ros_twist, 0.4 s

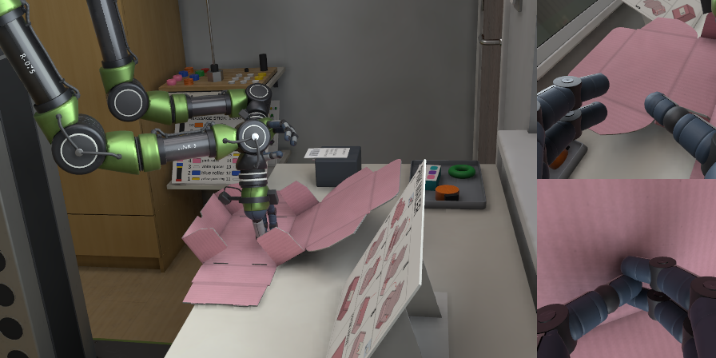R 498 -2 736, 6 36 -93, -1 93 36, 0, tips 0 2 140, 12 5 144, -12 3 145. L 507 191 878, 66 -75 -6, -58 -46 -67, 26, tips 0 22 146, 12 -21 147, -12 -21 146. Base. Camera 831 -1297 1390, -22 90 -36, 97 21 -8

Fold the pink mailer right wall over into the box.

right_twist: {linear: {x: 0.000, y: 0.000, z: 0.000}, angular: {x: 0.00, y: 0.00, z: 0.00}}
right_gripper: {position: 0.001}
right_thumb: {thumb_x: 0.000, thumb_y: 0.004, thumb_z: -0.003}
right_index: {index_x: 0.000, index_y: -0.003, index_z: -0.003}
right_middle: {middle_x: 0.000, middle_y: -0.003, middle_z: -0.003}
left_twist: {linear: {x: 0.050, y: -0.058, z: -0.038}, angular: {x: -0.29, y: 0.62, z: 0.04}}
left_gripper: {position: 0.026}
left_thumb: {thumb_x: 0.000, thumb_y: 0.000, thumb_z: 0.000}
left_index: {index_x: 0.000, index_y: 0.000, index_z: 0.000}
left_middle: {middle_x: 0.000, middle_y: 0.000, middle_z: 0.000}
cmd_vel: {linear: {x: 0.000, y: 0.000}, angular: {z: 0.000}}
